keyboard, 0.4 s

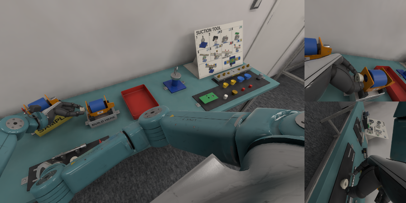R -315 525 167, 4 82 57, -100 0 6, 26, tips 15 18 125, 15 75 125, 6 43 74. L -322 479 382, 81 49 31, 44 -19 -88, 13, tips 16 -27 124, 16 -66 125, 6 -45 62. Base. Head -33 48. Camera 585, 0 74 67, 100 0 0

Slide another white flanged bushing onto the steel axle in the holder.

R> d1 f14 w10 L> d6 w3 x13
